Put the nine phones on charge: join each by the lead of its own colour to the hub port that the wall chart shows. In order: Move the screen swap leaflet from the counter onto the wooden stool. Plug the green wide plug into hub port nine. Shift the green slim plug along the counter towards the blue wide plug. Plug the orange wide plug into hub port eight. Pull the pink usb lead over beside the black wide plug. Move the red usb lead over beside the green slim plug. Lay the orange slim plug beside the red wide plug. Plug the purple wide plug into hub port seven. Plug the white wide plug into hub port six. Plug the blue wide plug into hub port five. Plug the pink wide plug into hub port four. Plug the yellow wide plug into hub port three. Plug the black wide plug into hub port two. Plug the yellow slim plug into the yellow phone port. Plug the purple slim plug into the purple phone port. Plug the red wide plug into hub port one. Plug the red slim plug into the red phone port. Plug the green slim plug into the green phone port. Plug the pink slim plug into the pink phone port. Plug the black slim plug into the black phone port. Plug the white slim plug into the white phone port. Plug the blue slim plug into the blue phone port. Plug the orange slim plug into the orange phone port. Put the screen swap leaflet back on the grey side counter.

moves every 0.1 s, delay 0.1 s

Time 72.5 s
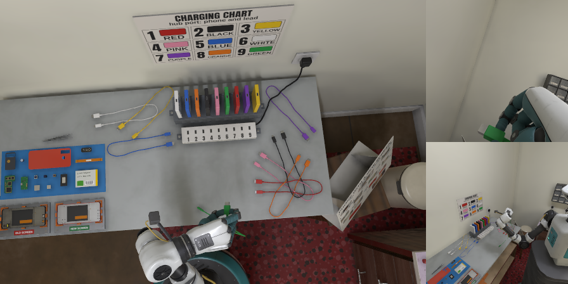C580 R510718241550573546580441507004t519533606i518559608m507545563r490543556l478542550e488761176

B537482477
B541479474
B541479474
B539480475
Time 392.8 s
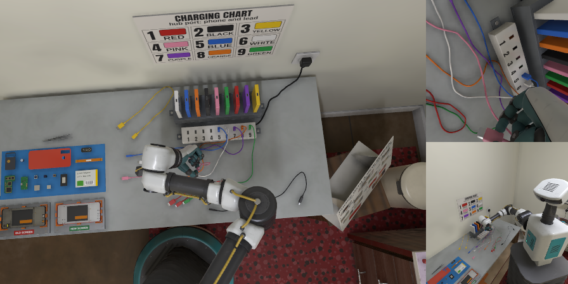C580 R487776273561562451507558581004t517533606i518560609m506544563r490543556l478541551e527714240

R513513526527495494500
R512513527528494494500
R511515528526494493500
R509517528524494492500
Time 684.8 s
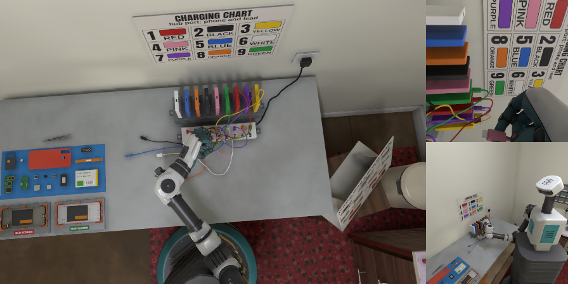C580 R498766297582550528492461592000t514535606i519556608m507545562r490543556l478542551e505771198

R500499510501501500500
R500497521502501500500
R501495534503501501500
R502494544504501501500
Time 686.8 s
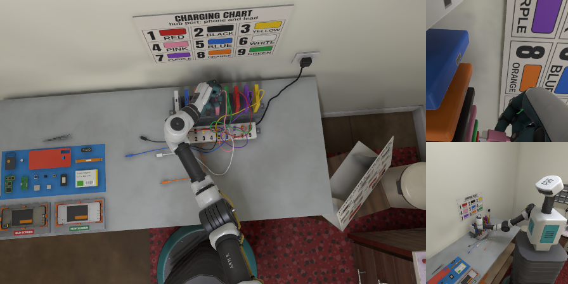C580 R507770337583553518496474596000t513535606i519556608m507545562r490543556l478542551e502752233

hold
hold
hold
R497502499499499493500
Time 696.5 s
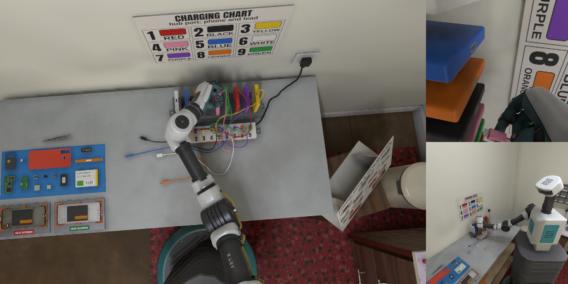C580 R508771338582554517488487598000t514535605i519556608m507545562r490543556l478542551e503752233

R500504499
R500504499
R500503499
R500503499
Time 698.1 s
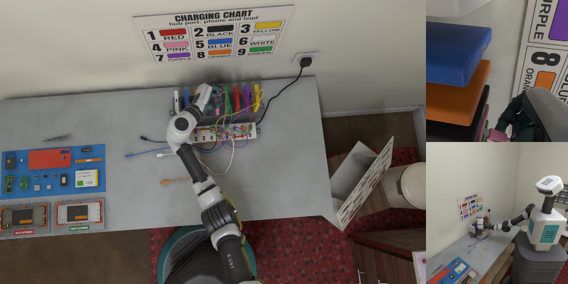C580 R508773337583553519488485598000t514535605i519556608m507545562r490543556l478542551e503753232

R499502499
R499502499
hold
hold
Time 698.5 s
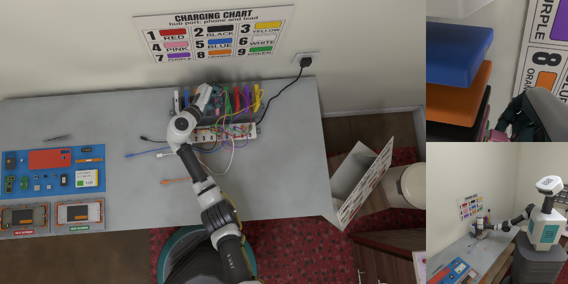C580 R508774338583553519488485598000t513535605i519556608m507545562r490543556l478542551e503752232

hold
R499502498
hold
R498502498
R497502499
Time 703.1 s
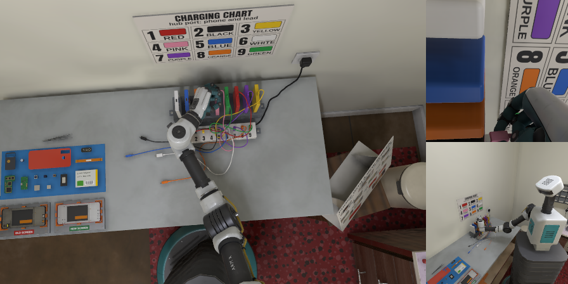C580 R506773337582550529489464593000t511538604i519556608m507545562r490543556l478542551e505756229

hold
R499501499
R499500499
R500499499
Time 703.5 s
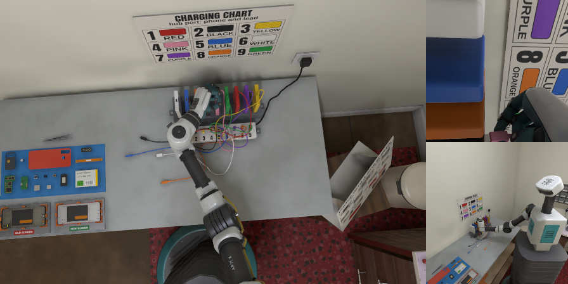C580 R506773337582550529489464593000t511538604i519556608m507545562r490543556l478542551e505756229

hold
Rt511521489
hold
hold
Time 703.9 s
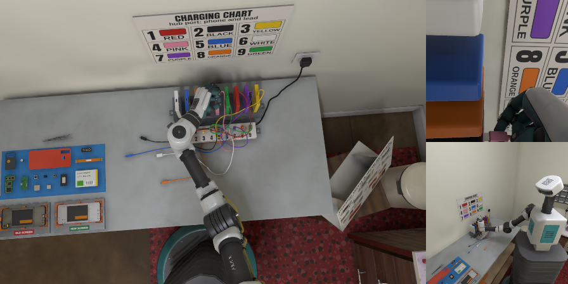C580 R506773337582550529488464593000t512537605i519555608m507545562r490543556l478542551e505756229

hold
R498501500
R498502500
R498503499
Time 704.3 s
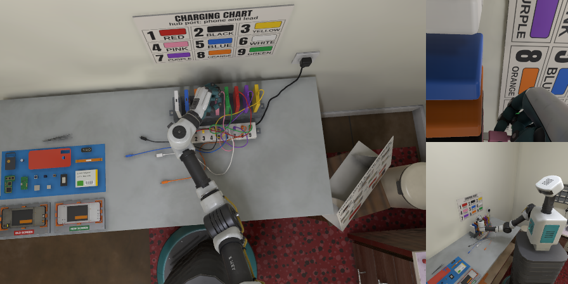C580 R506773337582549529488464593000t513536605i519555608m507545562r490543556l478542551e505756229

hold
R498504499
hold
hold
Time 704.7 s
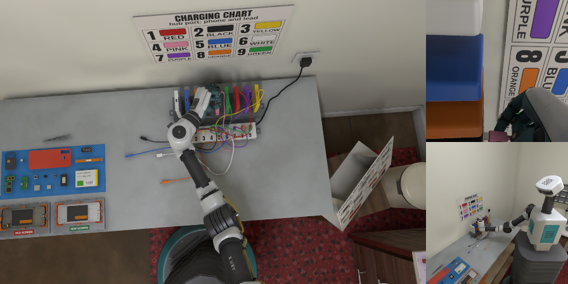C580 R506773338582549529488464593000t513536605i519556608m507545562r490543556l478542551e505755229

hold
R499502499
R499501499
R499500499
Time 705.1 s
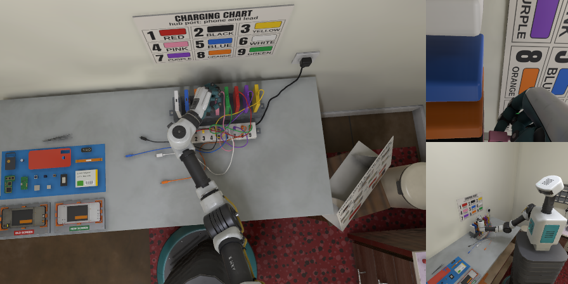C580 R506773338582550529488464593000t513536605i519556608m507545562r490543556l478542551e505756229

R499499499
R498499498
R497499498
hold
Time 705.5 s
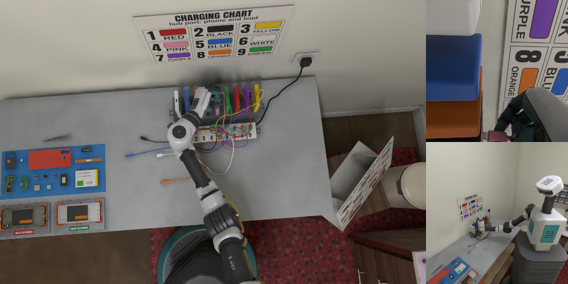C580 R506773337582550529488464593000t514536605i519555608m507545562r490543556l478542551e505756229

hold
hold
hold
R498499499500500499500
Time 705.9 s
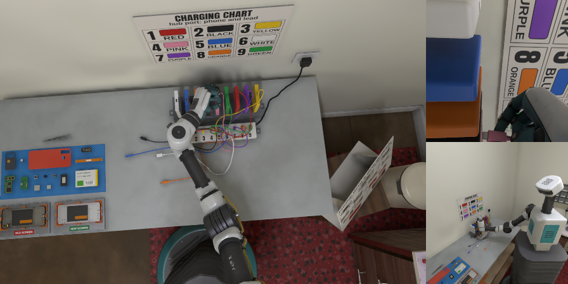C580 R506772337582549529488464593000t514536606i519555608m507545562r490543556l478542551e505756229

R498499500497500497500
R498500500494500495500
R498500500495500496500
R498500499498500498500
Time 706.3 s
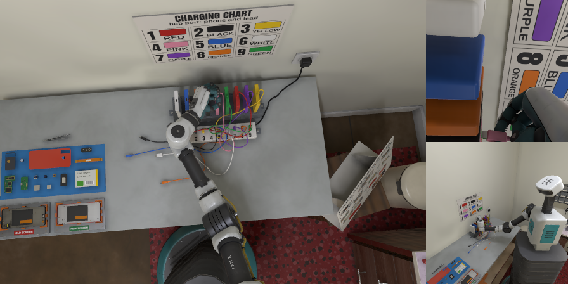C580 R506772337584547527487469594000t515536606i519555608m507545562r490543556l478542551e504755230

hold
hold
R499500499499505500500
R500500499498510500500t507523486
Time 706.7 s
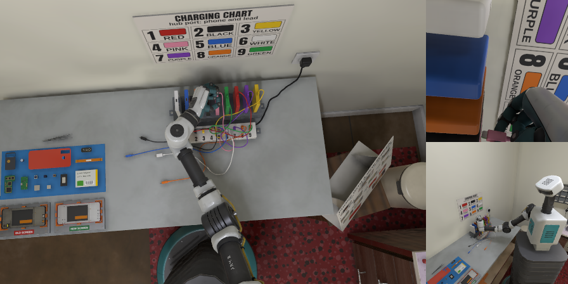C580 R506772337585546526486471595000t515536606i519555608m507545562r490543556l478542551e503755230

R499500500498512500500
R499500499498511500500
R499500499498507500500
R500499499499503500500
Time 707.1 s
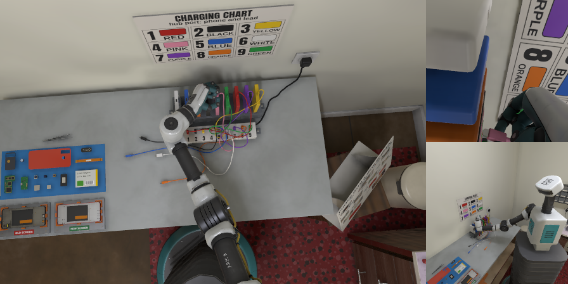C580 R506772337587547512500474597000t515535606i519555608m507545562r490543556l478542551e497748235

hold
hold
hold
hold
R501501499499500501500
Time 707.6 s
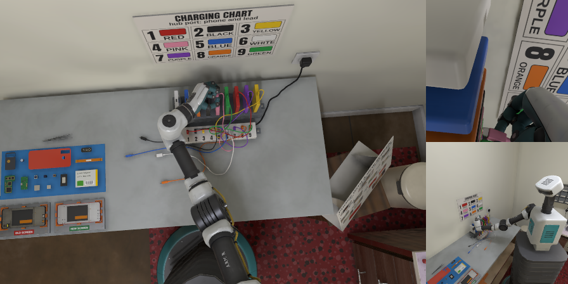C580 R506772337588547510503475597000t516535606i519555608m507545562r490543556l478542551e496746236

R503501499497500502500
R505500499496500502500
R505500499497500502500
hold
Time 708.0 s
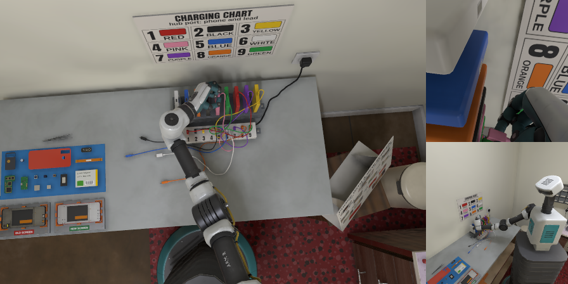C580 R507772337586550508504479598000t516535606i519555608m507545562r490543556l478542551e497746237

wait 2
R499500499
R499500498
R499501498
R499502498
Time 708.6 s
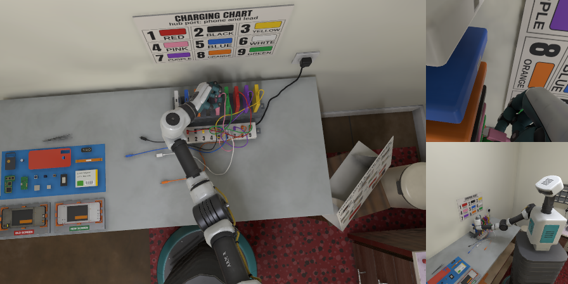C580 R508772336586550507504479598000t516535606i519555608m507545562r490543556l478542551e497747236

R499502499
R499502499
R500502499
hold
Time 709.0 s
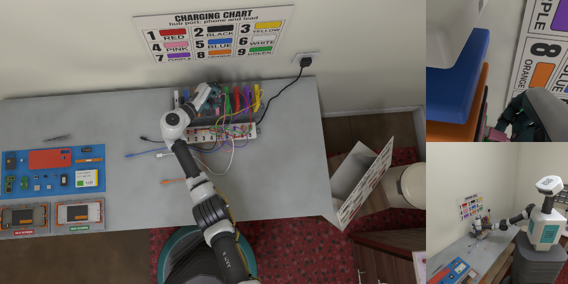C580 R507773336586550507504479598000t516535606i519555608m507545562r490543556l478542551e497746236

hold
hold
R500500499t505523486i505479484
R500499499
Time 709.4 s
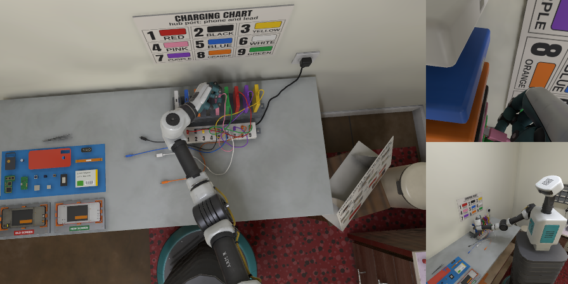C580 R508773336586551507504479598000t515535606i519555608m507545562r490543556l478542551e497746236

hold
R501499499
R501500499
R501501499
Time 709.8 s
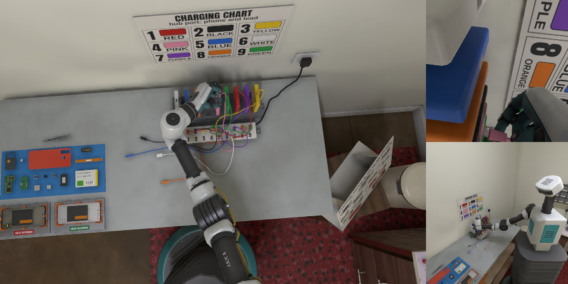C580 R508773336586550507504480598000t514536606i519555608m507545562r490543556l478542551e497747236

R500502499
hold
hold
hold
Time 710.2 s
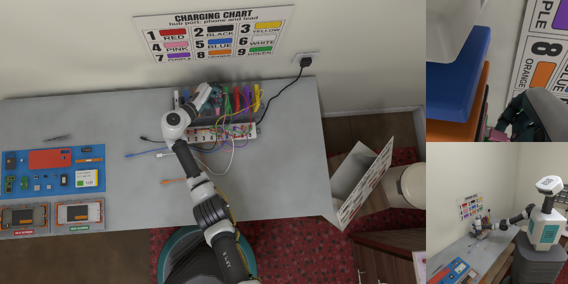C580 R508773336586550507504479598000t514536606i519555608m507545562r490543556l478542551e497747237

R500500499
R499500500
hold
hold
hold
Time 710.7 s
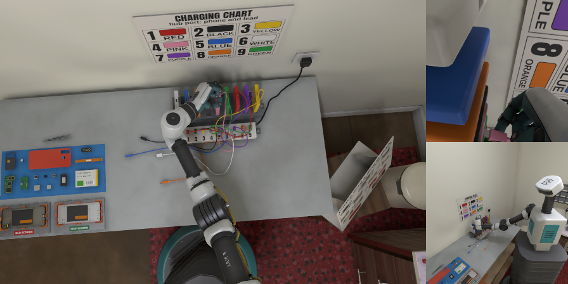C580 R508773337586551507504479598000t514536606i519555608m507545562r490543556l478542551e497746237

R500499499
hold
R499499499
R497499498
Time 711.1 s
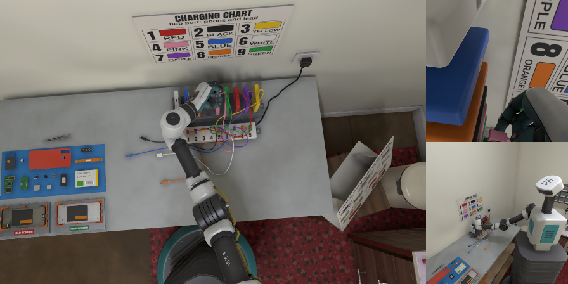C580 R508773337586551507504480598000t514536606i519555608m507545562r490543556l478542551e497746237

hold
hold
hold
R499501499
R499502499t507523485
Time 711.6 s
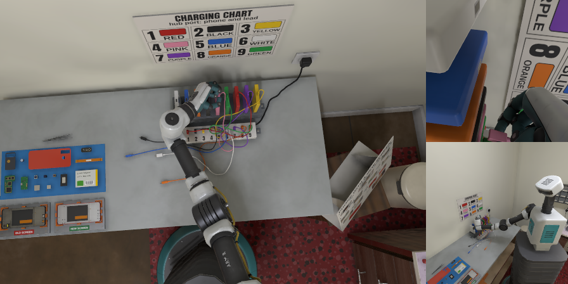C580 R507772337586550507504479598000t514536606i519555608m507545562r490543556l478542551e497746237

R500502499
R500502499
R500502499
R500502499
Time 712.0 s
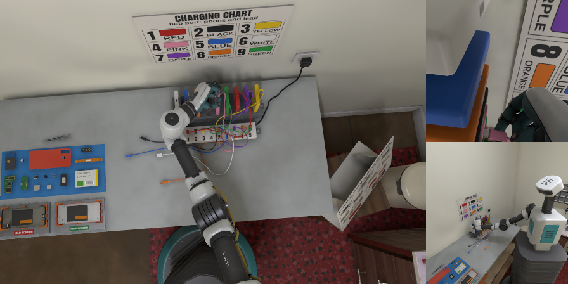C580 R507773337586550507504479598000t514536605i519556608m507545562r490543556l478542551e497746237

hold
hold
R499501499
R498501499
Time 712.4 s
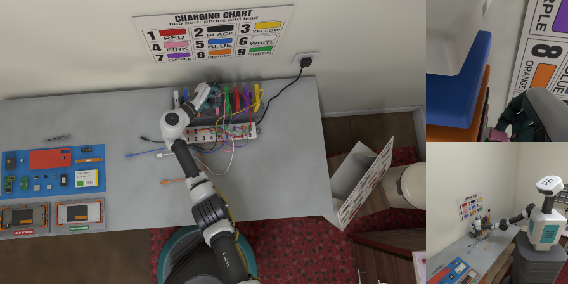C580 R507773337586551507504479598000t514536605i519556608m507545562r490543556l478542551e497746237

hold
R497502498
R497502498
R497502498
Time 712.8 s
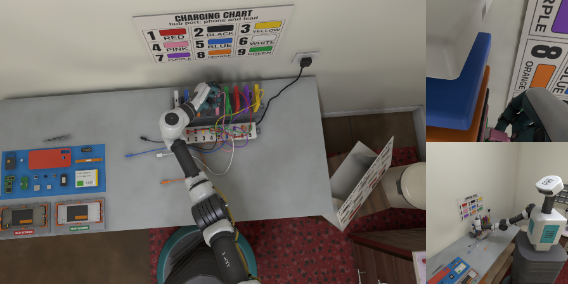C580 R507773337586550507504479598000t514536605i519556608m507545562r490543556l478542551e496746237

R497502499
R496503499
hold
R497503498499500500500
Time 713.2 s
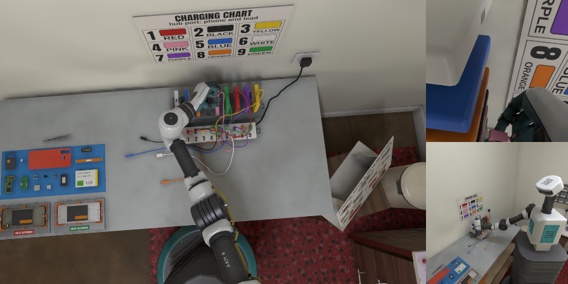C580 R506773337586550507504479598000t513536605i519556608m507545562r490543556l478542551e496745237

hold
hold
R499501499
R500499499500500501500
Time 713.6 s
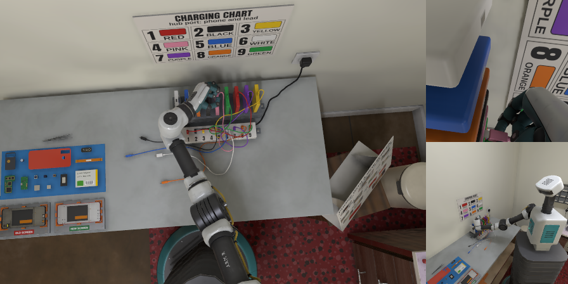C580 R506773337586550507504480598000t513536605i519556608m507545562r490543556l478542551e496745237

R501499499500500505500
R501500499499500509500
R502500500499500512500
R503500499499500512500
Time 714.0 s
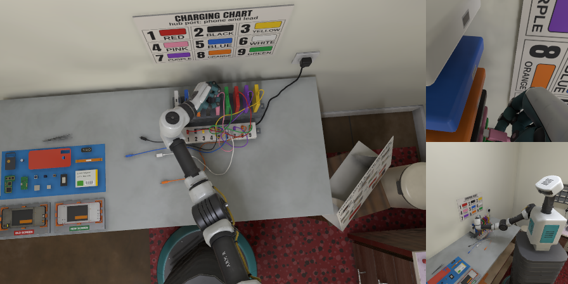C580 R506773337582557506505481598000t514536605i519556608m507545562r490543556l478542551e497746237

R503500499500500513500
R502500499500500512500
R501500499499500507500
hold
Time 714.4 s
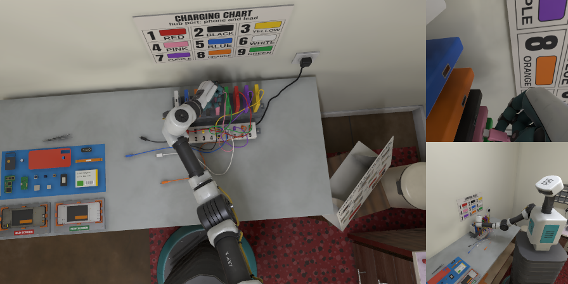C580 R507774337571571506509483598000t514536605i519556608m507545562r490543556l478542551e501748236

R499500499500500501500
hold
hold
hold
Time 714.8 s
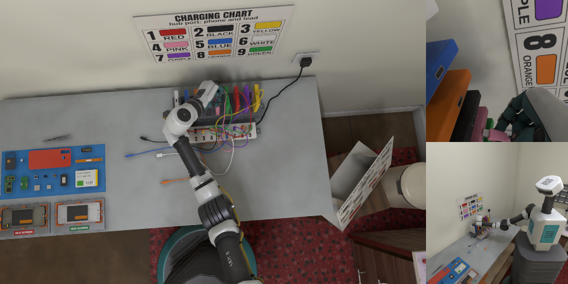C580 R507774337569573506509484598000t514536605i519556608m507545562r490543556l478542551e501748236

hold
R502500499
R504500499
R505501499
R505502499
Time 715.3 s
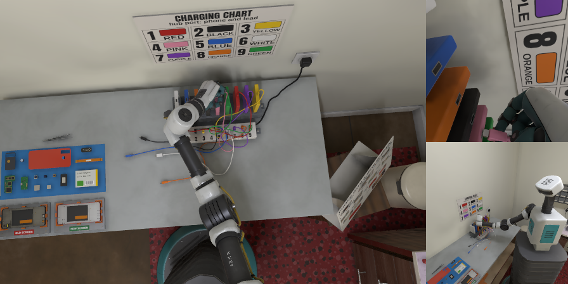C580 R508774337569572506509484598000t514536605i519556608m507545562r490543556l478542551e502748236

R503501499
hold
hold
hold
hold
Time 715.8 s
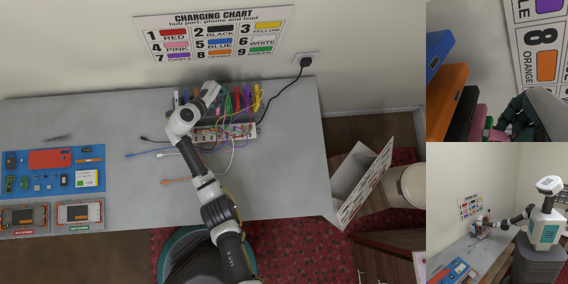C580 R509774337569572506509484598000t514536605i519556608m507545562r490543556l478542551e503749236

R500501499
R501502499
R501503499
hold
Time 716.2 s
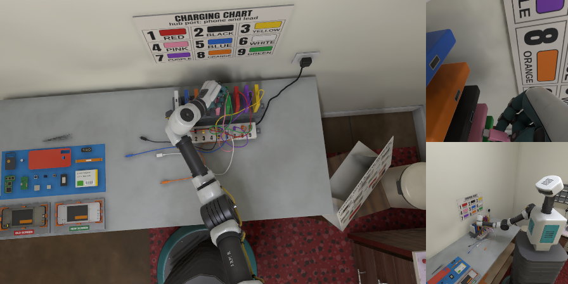C580 R509774337569572506509484598000t514536605i519556608m507545562r490543556l478542551e503749236

hold
R500502499
hold
hold
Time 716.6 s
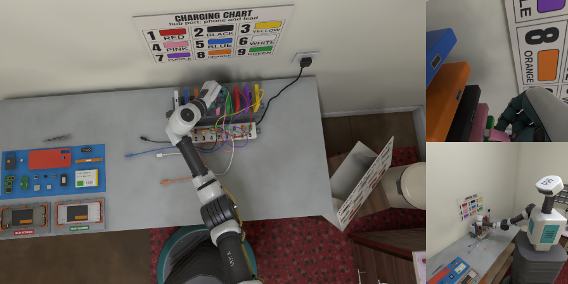C580 R509775337569572506509484598000t514536605i519556608m507545562r490543556l478542551e503749236

R499501499501500495500
R498501499501500490500
R497501499501500488500t506522485i505479485
R497500498501500487500
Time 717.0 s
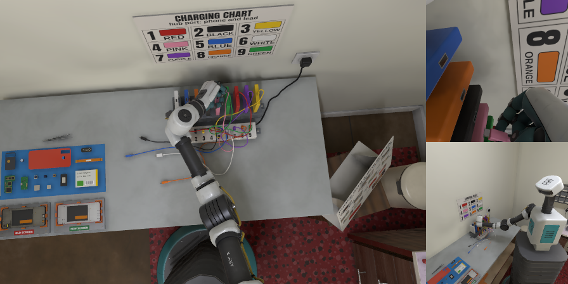C580 R509774337573568506508482598000t514536605i519556608m507545562r490543556l478542551e501748236

R497500498501500487500
R497500499501500489500
R498501499500500493500
R499501499500500497500
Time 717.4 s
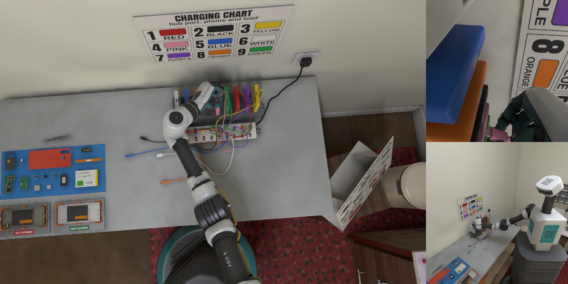C580 R508774337584554507505480598000t513537604i518556609m507545562r490543556l478542551e498747237

Rt507520488i505478483
hold
Rt507518491i505477481
Rt506518490i504484488
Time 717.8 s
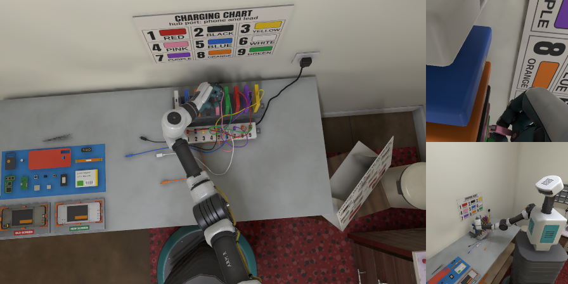C580 R508774337585552507504480598000t515543602i520549605m507545562r490543556l478542551e497746237

Rt506519489i504483487
R500499499i504483487
R499496499t506515491i503486489m500501500r500501499
R499493498t507511495i502490493m500501499l500500499
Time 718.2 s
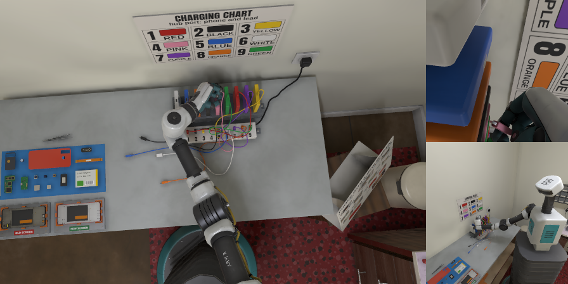C580 R508774337585552507504480598000t513546603i520546605m507545562r490543556l478542551e497746237

R498492498t507510496i502492494
R498493498t507508497i501493495
R498492495i501493495m500500501
R497492493t507508497l501500501
